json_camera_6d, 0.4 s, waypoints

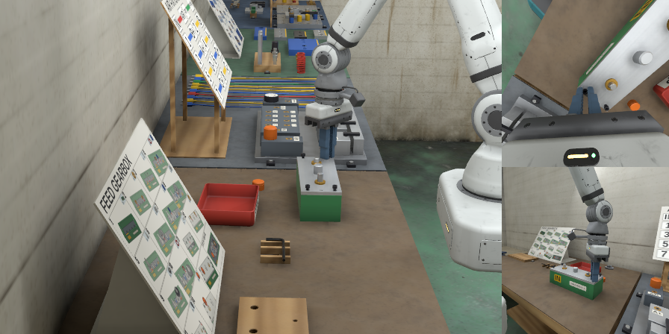R 176 -33 1922, -1 94 33, -72 22 -66, 9. Base. Camera 672, 1 -95 -33
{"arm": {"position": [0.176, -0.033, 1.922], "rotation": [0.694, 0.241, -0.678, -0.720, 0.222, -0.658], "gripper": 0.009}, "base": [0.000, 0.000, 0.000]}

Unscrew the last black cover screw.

{"arm": {"position": [0.175, -0.032, 1.921], "rotation": [-0.006, 0.327, -0.945, -1.000, -0.015, 0.001], "gripper": 0.024}, "base": [0.000, 0.000, 0.000]}
